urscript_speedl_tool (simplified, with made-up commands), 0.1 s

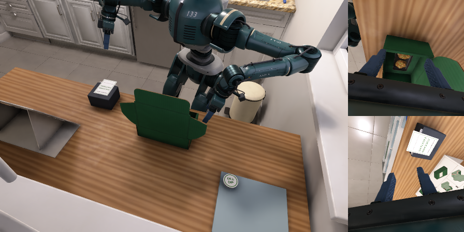R -321 566 961, -25 94 -24, 28 -17 -94, 45. L 161 668 608, -30 95 -1, -28 -10 -95, 80. Base. Camera 1621, 2 75 66, 100 -3 0

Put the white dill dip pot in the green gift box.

right: speedl(in_tool([0.000, 0.000, 0.000, 0.00, 0.00, 0.00]), a=5)
right: rq_move(151)
left: speedl(in_tool([0.203, 0.055, -0.056, 0.00, 0.26, 0.03]), a=5)
left: rq_move(69)
set_base([0.000, 0.000, 0.00])
